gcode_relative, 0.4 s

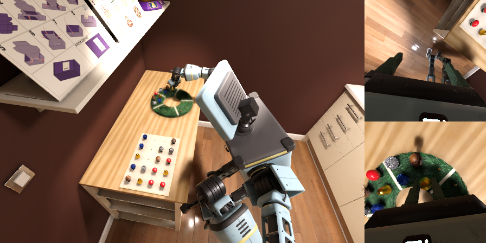R 338 -808 901, 16 -30 -94, -89 -46 -1, 30. L 364 278 1104, 1 0 -100, 0 -100 0, 110. Base. Camera 499 458 1837, -14 -66 -73, -98 18 3

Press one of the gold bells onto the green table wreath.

T1 G91 G1 X-0.1 Y1.0 Z-9.4 A-0.2 B0.2 C0.0 S0.0
